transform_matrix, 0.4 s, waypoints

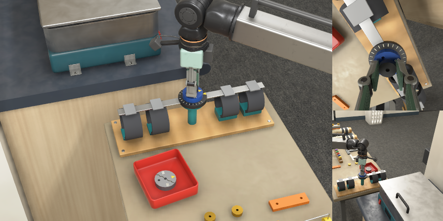R 740 -548 136, 0 0 -100, -44 -90 0, 28. Camera 1038 400 975, -17 -71 -68, -97 25 -2
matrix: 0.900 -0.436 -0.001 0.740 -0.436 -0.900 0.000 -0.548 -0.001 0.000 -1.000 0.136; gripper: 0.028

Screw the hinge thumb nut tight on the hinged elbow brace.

matrix: 0.938 -0.346 -0.001 0.740 -0.346 -0.938 0.000 -0.548 -0.001 0.000 -1.000 0.137; gripper: 0.038
